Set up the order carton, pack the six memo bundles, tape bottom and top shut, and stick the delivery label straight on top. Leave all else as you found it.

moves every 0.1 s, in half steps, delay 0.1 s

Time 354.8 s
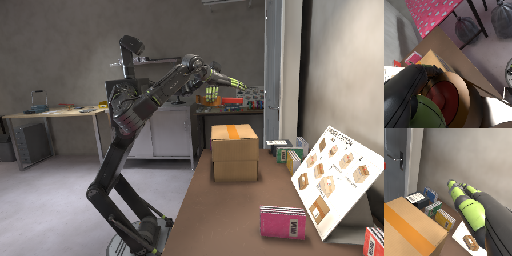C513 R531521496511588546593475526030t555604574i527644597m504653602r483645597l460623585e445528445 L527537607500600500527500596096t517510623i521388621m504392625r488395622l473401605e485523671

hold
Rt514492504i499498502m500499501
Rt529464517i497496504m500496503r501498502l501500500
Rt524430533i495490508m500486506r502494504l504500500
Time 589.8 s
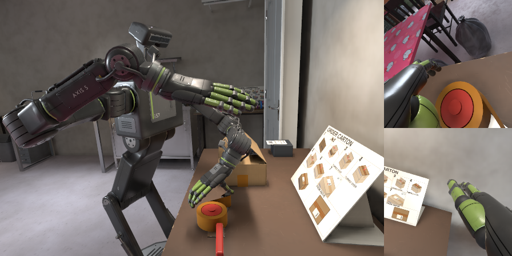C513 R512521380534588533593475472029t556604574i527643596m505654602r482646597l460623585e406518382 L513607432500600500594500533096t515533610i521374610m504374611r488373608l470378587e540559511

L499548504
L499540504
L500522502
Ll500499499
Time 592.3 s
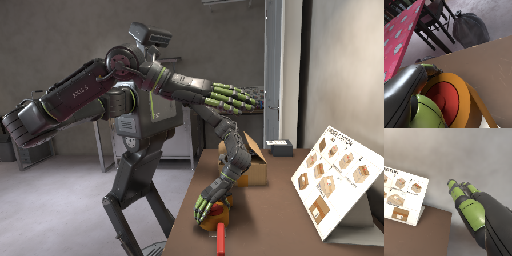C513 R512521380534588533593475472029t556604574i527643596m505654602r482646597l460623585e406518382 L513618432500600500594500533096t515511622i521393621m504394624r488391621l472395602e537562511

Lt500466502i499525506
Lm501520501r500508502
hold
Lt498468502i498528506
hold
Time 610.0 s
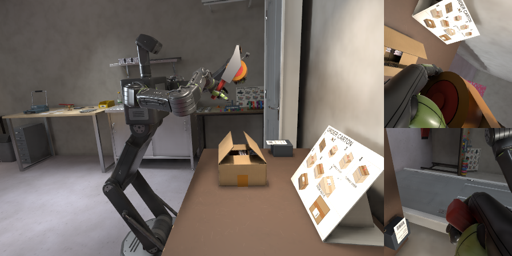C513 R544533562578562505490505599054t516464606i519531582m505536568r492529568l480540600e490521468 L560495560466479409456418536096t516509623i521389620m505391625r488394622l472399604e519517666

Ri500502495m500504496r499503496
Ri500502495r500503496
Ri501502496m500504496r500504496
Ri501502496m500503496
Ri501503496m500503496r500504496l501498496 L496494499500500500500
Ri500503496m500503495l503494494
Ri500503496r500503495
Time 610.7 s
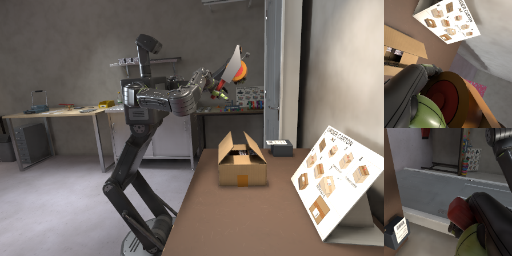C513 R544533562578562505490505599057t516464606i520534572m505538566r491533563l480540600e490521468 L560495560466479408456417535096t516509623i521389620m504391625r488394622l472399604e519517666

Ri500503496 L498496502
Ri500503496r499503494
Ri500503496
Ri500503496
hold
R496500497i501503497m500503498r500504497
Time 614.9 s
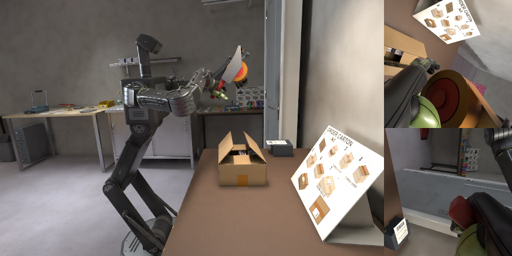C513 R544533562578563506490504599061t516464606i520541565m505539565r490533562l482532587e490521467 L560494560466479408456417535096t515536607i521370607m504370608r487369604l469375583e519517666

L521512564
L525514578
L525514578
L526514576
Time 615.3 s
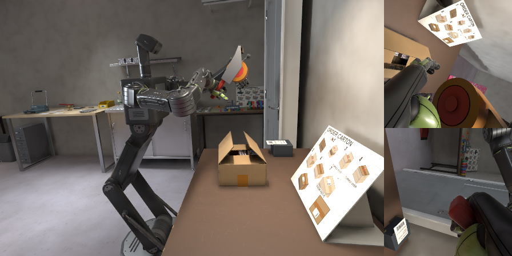C513 R544533562578563506490504599061t516464606i520541565m505539565r490533562l482532587e490521467 L564497571466479408456417535096t515536607i521370607m504370608r487369604l469375583e516519670

R496496497 L523514568
L511508540
L500502512
hold
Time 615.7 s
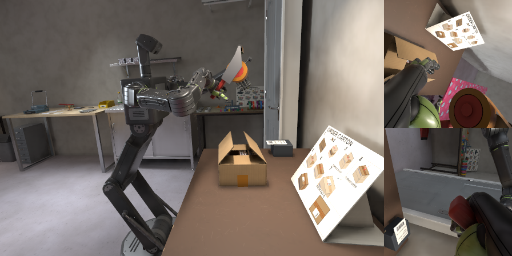C513 R544533562578563506490504599061t516464606i520541565m505539565r490533562l482532587e490521467 L569500585466479408456417536096t515536607i521370607m504370608r487369604l469375583e513521675

hold
hold
hold
L499496496
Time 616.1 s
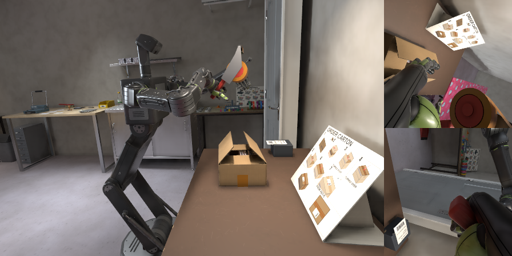C513 R544533562578563506490504599061t516464606i520541565m505539565r490533562l482532587e490521467 L569500585466479409456417536096t515536607i521370607m504370608r487369604l469375583e513521675

hold
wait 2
Ri501502498m500502498r500504497l502497493
Ri502503497m500503498r501504497l502497492
Rm500504497r501504498l502497493
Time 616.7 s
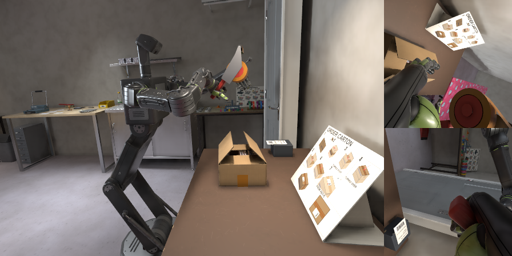C513 R544533562578563506490504599061t516464606i520541565m505539565r490533562l482532587e490521467 L570500585466479409456417536096t515536607i521370607m504370608r487369604l469375583e514521674

Rr500504497
Ri500503495r499503496
Ri499502495m499503495r498502495
Ri498502494r497502493
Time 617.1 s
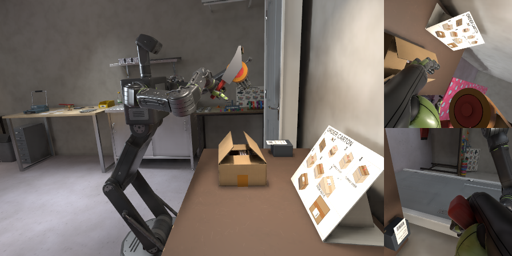C513 R544533562578563506490504599062t516464606i521541565m506540566r492534563l482529581e490521467 L570500585466479409456417536096t515536607i521370607m504370608r487369604l469375583e514521674

hold
hold
Lt505497502i500499500
Lt533476510i502496498m500497500r500499500
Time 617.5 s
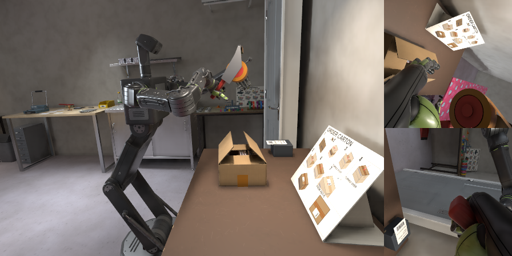C513 R544533562578563506490504599061t516464606i520541565m505539565r490533562l482529580e490521467 L570500585466479409456417536096t515536607i521370607m504370608r487369604l469375583e514521674

Lt560444505i504492495m500490500r499498500l498500500
Lt563412487i505491493m500480495r497492497l495501501
Lt531396465i504490492m501481493r496491496l493502501
Lt490410459m501491497r496490494l493501500
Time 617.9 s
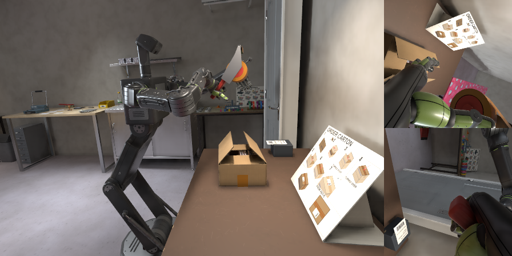C513 R544533562578563506490504599061t516464606i520541564m505539565r490533562l482529580e490521467 L570500585466479409456417536096t572488613i524363602m504358607r486366604l467376584e514521674

Lt474445473l495501500
Lt475476491m500499500l497501500
Lt486492499
R499490496506502503500 L493506495503502492500t492496500l499500499
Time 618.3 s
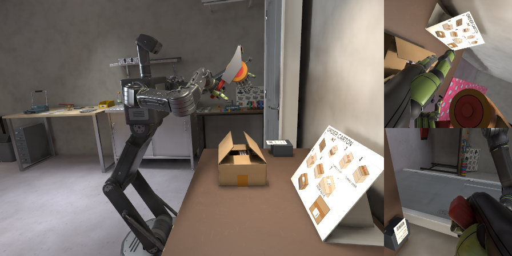C513 R544533562578563506490504599061t516464606i520541564m505539565r490533562l482529580e490521467 L570500585466479409456417536032t564400574i527356597m505348604r482356598l461380589e514521674

R503480490519506509500 L489522490507506479500t495498500l499496495e500500500
R508474487528510514500 L486532486510510469500
R506472485530510516500 L484534484513510465500
R506470485530510516500 L484534484513510465500
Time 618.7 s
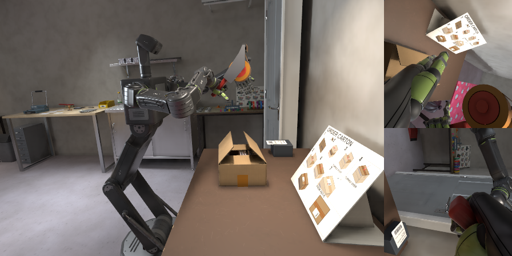C513 R545530561574566509493494600061t516464606i520541564m505539565r490533562l482529580e488523466 L568504584461486409449421534030t556396574i527356597m504346602r482356597l461381590e514521675

R508472487530510516500 L486534484513510465500
R508472489530510516500 L486532484511510467500
R508472487530510516500 L484534486511510467500
R508472485528510514500e488508488 L484534486513508467500
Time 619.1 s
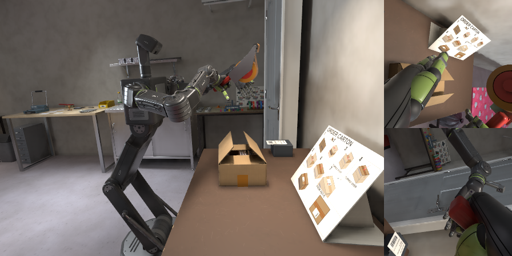C513 R548525559564573522504467594061t516464606i520541564m505539565r490533562l482529580e486526463 L565514580452508413431435532030t555396574i527356597m504346602r482356597l460379588e514523674

R506474487528510514500e489504490 L484532486513508467500
R506474487528510516500 L482532485511510467500
R508474487528510516500 L482534485511510467500
R508474487528510514500 L484536486513510467500e498502502
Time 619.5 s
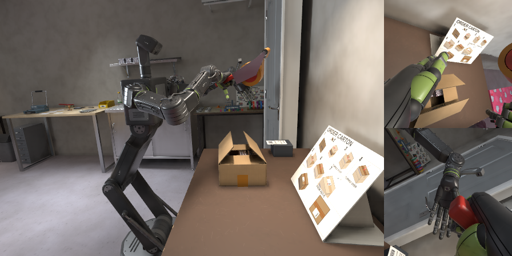C513 R549520556556575535517448583061t516464606i520541564m505539565r490533562l482529580e483528461 L562522577450527418419452533030t555396574i527356597m504346602r482356597l460379588e513525675

R508474487528510514500 L484534486513510467500
R506474487526510516500 L484532486511508467500
R506476487526510516500 L484534486511508467500
R506474487526510514500 L482534485511510467500
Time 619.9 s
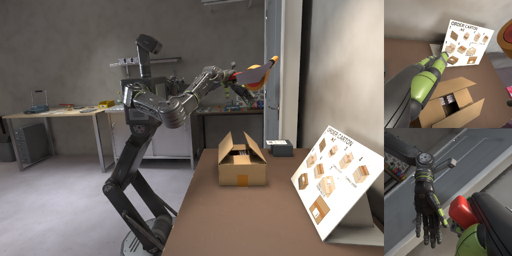C513 R552515554549572549532433567061t516464606i520541564m505539565r490533562l482529580e481530460 L559531574454547425411470536030t555396574i527356597m504346602r482356597l460379588e512526676

R506476489526510514500 L482534485513510465500
R508476489526510516500 L482534485513510467500
R508474489528510516500 L482534485511510467500
R506476489526510514500 L482536485511508467500
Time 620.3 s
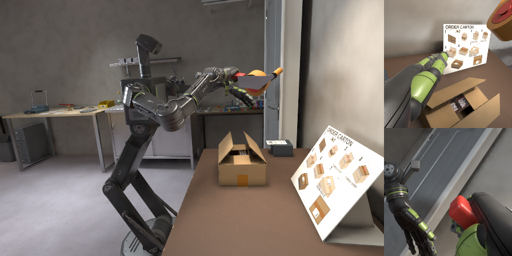C513 R554510552544566561546425548061t516464606i520541564m505539565r490533562l482528580e479533460 L556540571463564433409490541030t555396574i527356597m504346602r482356598l460379588e511528676

R506476489526510514500 L482536485511508467500
R506476489526510516500 L480536485513510467500
R506476489526510516500 L480536485513510467500
R506476489526510516500 L480536485511510467500e501508496
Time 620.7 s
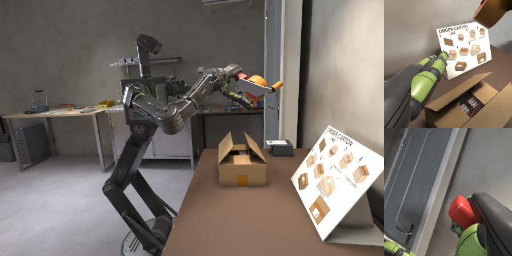C513 R556505550540556572559424526061t516464606i520541564m505539565r490533562l482528580e478536460 L553549568476577441412508547030t555396574i527356597m504346602r482356598l460379588e511530677

R506476489526510516500 L480536485511510467500
R505476491526510516500 L482536487511510465500
R505478491526510516500 L480538487511510465500
R505478491528510516500 L480538487513510467500
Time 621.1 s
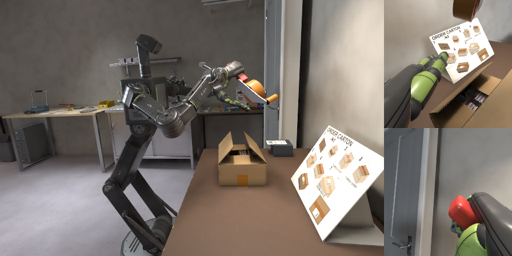C513 R558500547539544581570429504061t516464606i520541564m505539565r490533562l482528580e479540462 L550558565493586449421526555030t555396574i527356597m504346602r482356598l460379588e510533676

R505478491528510516500 L482538485513510467500
R505478491526510516500 L482538485511508467500
R505476491526510516500 L480538483511508467500
R503476490526510516500 L485536476510508471500l500500499
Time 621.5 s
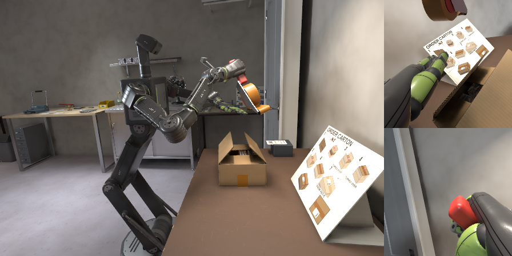C513 R560495545541529587579441483061t516464606i519541564m505539565r490533562l481528580e480547466 L547567562511590457433539563030t555396574i527356597m504346602r482356598l460379587e509540674

R503478492528510518500 L491536462507508477500
R505478493528510518500 L497534447506506483500
R507478491528510516500 L505532432504504486500l499497496e523532435
R505476491528510516500e518508527 L511530419503502492500
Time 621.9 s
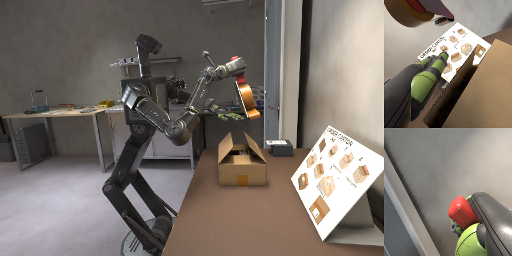C513 R561490543544515589584458465061t516464606i519541565m505539565r490533562l481528580e484552473 L546575554525589462444546569030t555396574i527356597m504346602r482356598l461381589e511548666

R505476491528510518500 L515528409
R503476492528510518500 L512536415
R503476492528510518500 L509554435
R503482496520508513500 L505548462l500498497
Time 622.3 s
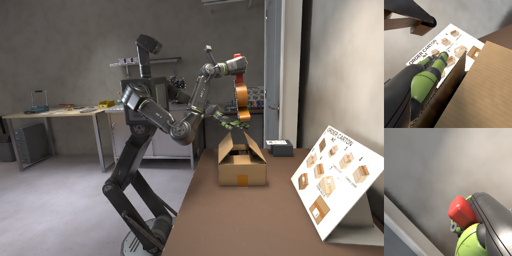C513 R564485541550500587585479452061t516464606i519541565m505539565r490533562l481528580e488554480 L550583536528589463447546571030t555396574i527356597m504346602r482356598l460379588e516555648

R500488502 L500522488
R497494504500500502500
R497496504498500502500
hold
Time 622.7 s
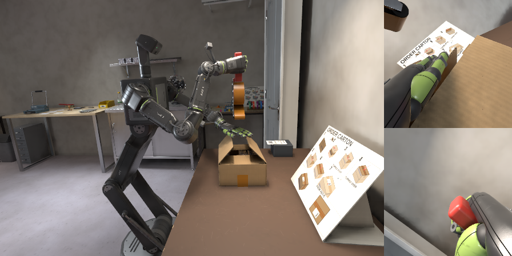C513 R564483540552495585584489447061t516464606i519541565m505539565r490533562l481528580e490554484 L550589531528589463447546571030t555396574i527356597m504346602r482356598l461380588e514559643

hold
hold
hold
R497498504 L499498504
R497500504 L501498506
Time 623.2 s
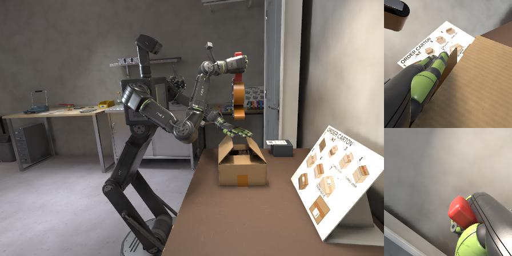C513 R565483540553495585584489447061t516464606i519541565m505539565r490533562l481528580e490554484 L550589531528588463447547571030t555396574i527356597m504346602r482356598l461380588e514559643

hold
hold
hold
R498502528498500502500 L496514501
R501508555 L492532501
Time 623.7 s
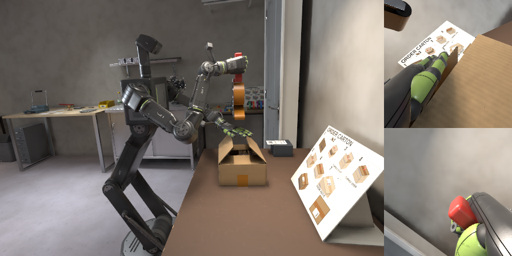C513 R565484540553496585584489447061t516464606i519541565m505539565r490533562l481528580e490555484 L551589531528589463447547571030t555396574i527356597m504346602r482356598l461380588e514559643

R505512567496500501500 L492538503
R505512567 L494536503t499500500
R503512565496500501500e514500532 L492540503t499500501e486518496
R503514563496500501500e512486512 L490544503l499498497e486518498
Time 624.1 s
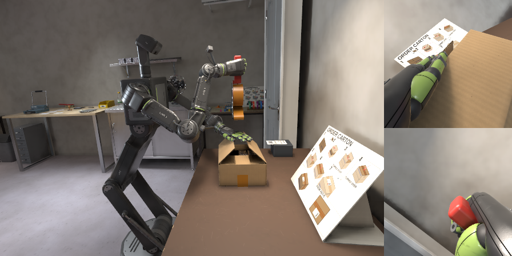C513 R566486551553497585584488447061t516464606i519541565m505539565r490533562l481528580e494556493 L550595531528588462447547570029t554395573i527356597m504346602r482356598l461379588e511563643

R504514559496500501500e512476498 L492544503i500499499m500499498l499498497e486518496
R506516557e515474496 L492546503t501501501i499499498m500500499l499498496
R506516557496500501500e515474496 L492548503505498505500t502501501m500501500
R504518555e516472500 L492544503t502501500i498502502m500500501l499499496
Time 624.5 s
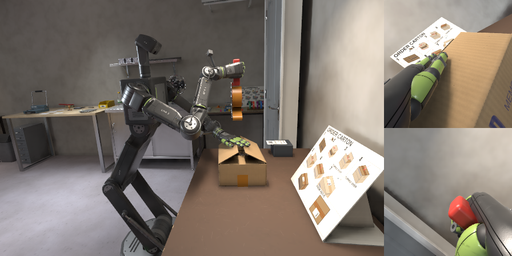C513 R567491567553499585584487448061t516464606i519541565m505539565r490533562l481528580e496553495 L548604531529588461448548570031t554396574i528353593m504346601r482356598l461378587e508567643

R501516549496500501500e512484512 L487538504t501500500i500503503
R498514544e509498523 L487534504504500503500i501503504l499499498
R498512540e508504531 L490530503506500503500i501504504m500500499l500500501
R502514541498500502500e506506529 L492530503i501504504m500502502l500500502
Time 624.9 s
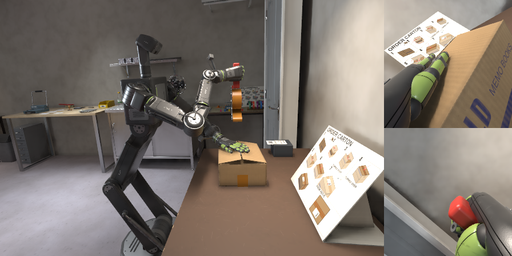C513 R568495576553501585584486448061t516464606i519541565m505539565r490533562l481528580e499550498 L547610532528588462447547570032t555396575i526353592m504345601r482355597l460377584e505570642

R502518545496500501500e506506533 L492528503t502501500i502505504m500501501
R503524551e505510539 L492526503506500503500t502501500i502503502m500502502
R505534565e503516551 L492524503i502503502m500501500r501501502l500500499
R506544575e501518555 Li502501500m500502501l500499498
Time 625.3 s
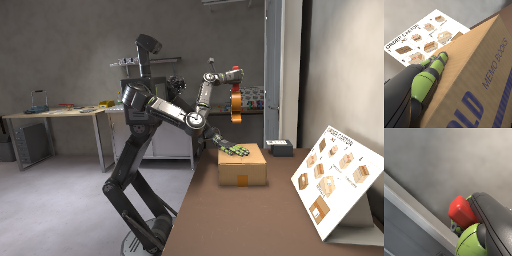C513 R569499586553502585584486448061t516464606i519541565m505539565r490533562l481528580e500552506 L546613532528589463446546570029t554395574i526356597m504346602r482355597l460377585e504571641

R503558567e497512536 L492524503i502502500m500501499l500500499
R502570547e494510511 Lt504502501i502500498m499502501r500501501l500501501
R501582522e484526498 Li502500497m499501499r500501501
R497594506e471546494 Lt504502501i501501498m499502501
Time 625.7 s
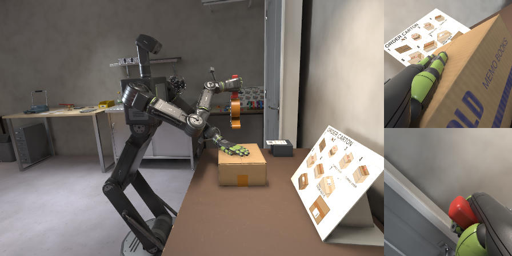C513 R571513602553502585584486448061t516464606i519541565m505539565r490533562l481528580e499556514 L546613532527589463446546570029t554395574i527356595m505345600r483354596l460377584e505571641

R496598497e463554493 Lt504502501m500501499r500502503
R497602495e458554494 Lt505503501i499499500m500500499r500503503
R497602494e456550498 Li499500503m500499498r500504504l501501502
R497594495e460544500 Lt505503502i499498500m500503504
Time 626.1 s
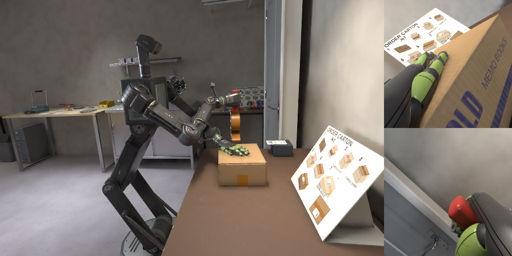C513 R571535603553502585584486448061t516464606i519541565m505539565r490533562l481528580e491567514 L546613532526589463445545571029t554395574i528356593m504346598r482353596l460376584e505571641

R497558495e476524501 Li499501503m500500502
Re494506499 Lt505503502i499501502l500502502
R498494498 Li499502503m500501502r500504504
Lr500504505
